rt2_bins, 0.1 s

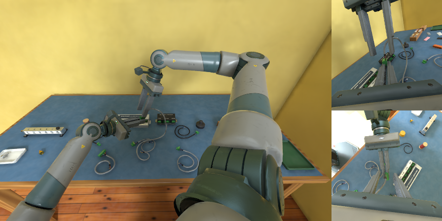R 525 -467 196, 21 32 -92, 91 -42 6, 48. L 530 -465 136, -13 -92 -36, -96 20 -18, 6. Camera 129 -100 596, 46 -66 -60, -82 -57 1

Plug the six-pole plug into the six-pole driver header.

0 127 128 130 131 133 114 160 128 128 129 126 116 123 255
